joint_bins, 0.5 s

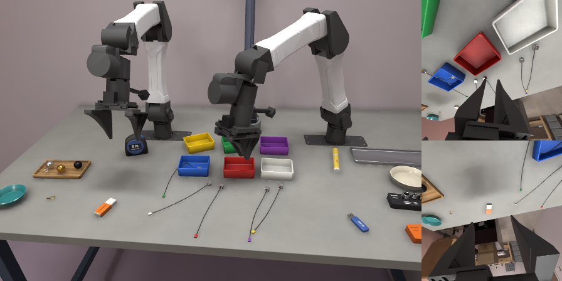R joints -5 -14 111 58 90 -1, 331 -323 952, 42 -3 -90, 6 100 -1, 75. L joints 53 20 89 56 94 4, 297 -1 884, 21 -17 -96, 74 67 5, 22. Camera 1033 8 1361, -85 -12 -51, -12 99 -3

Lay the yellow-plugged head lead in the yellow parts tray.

128 128 128 128 128 128 255 87 72 201 89 135 153 75
